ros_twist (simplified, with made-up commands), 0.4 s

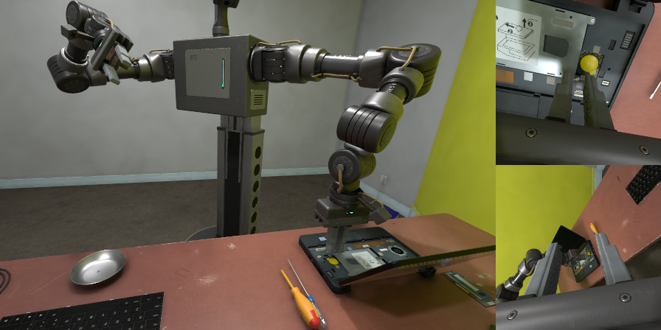R 499 53 416, 33 82 -46, 30 -56 -77, 40. L 332 564 42, 0 0 -100, 70 -71 0, 13. Camera 835 606 389, -82 -48 -32, -52 85 5

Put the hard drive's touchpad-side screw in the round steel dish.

right_twist: {linear: {x: 0.000, y: 0.000, z: 0.000}, angular: {x: 0.00, y: 0.00, z: 0.00}}
right_gripper: {position: 0.041}
left_twist: {linear: {x: 0.001, y: 0.000, z: -0.013}, angular: {x: 0.00, y: 0.00, z: 0.00}}
left_gripper: {position: 0.013}
